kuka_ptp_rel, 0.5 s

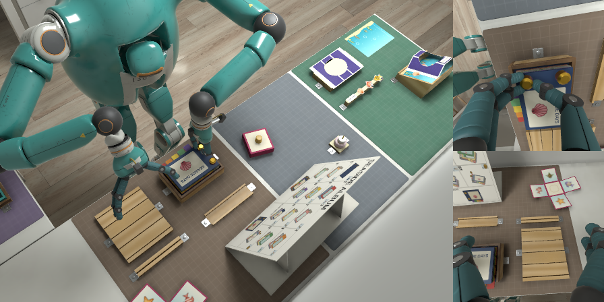R joints 52 68 -32 131 48 -90 153, 489 -254 994, 63 -3 -77, -1 -100 3, 126, tips 0 -93 133, 12 92 135, -12 91 135. L joints 96 33 -86 99 -91 77 75, 405 -5 878, -1 0 -100, 98 -18 -1, 11, tips 0 14 144, 12 -15 146, -12 -13 145. Torso joints 474. Base. Camera 914 -427 2016, -34 36 -87, 65 76 6

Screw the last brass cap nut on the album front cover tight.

R: PTP_REL {A1 0.10, A2 0.07, A3 0.11, A4 0.05, A5 0.09, A6 -0.04, A7 0.01}
L: PTP_REL {A1 0.86, A2 -0.07, A3 -0.90, A4 0.33, A5 0.49, A6 -0.80, A7 -59.16}
L: GRIP(0.0)
L: SET_thumb({thumb_x 0.0, thumb_y -4.9, thumb_z -1.9})
L: SET_index({index_x 0.0, index_y 4.3, index_z -1.4})
L: SET_middle({middle_x 0.0, middle_y 4.4, middle_z -1.5})
